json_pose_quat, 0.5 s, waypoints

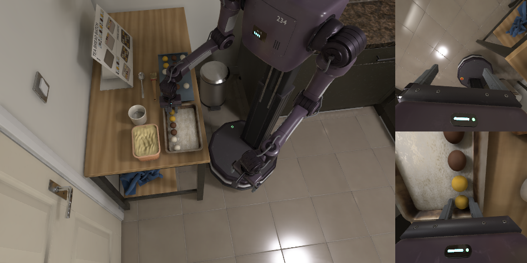R 380 -302 819, 0 0 -100, 81 -59 0, 37. L 423 240 926, 0 0 -100, 0 -100 0, 110. Base. Camera 824 370 2014, -34 -35 -87, -73 68 1
{"right": {"position": [0.380, -0.302, 0.819], "rotation": [0.001, -0.891, -0.454, 0.002], "gripper": 0.037}, "left": {"position": [0.423, 0.240, 0.926], "rotation": [0.002, -1.000, -0.001, 0.002], "gripper": 0.110}, "base": [0.000, 0.000, 0.000]}

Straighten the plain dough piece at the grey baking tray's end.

{"right": {"position": [0.370, -0.313, 0.864], "rotation": [-0.002, -0.891, -0.454, -0.006]}, "left": {"rotation": [0.002, -1.000, -0.001, 0.001]}}
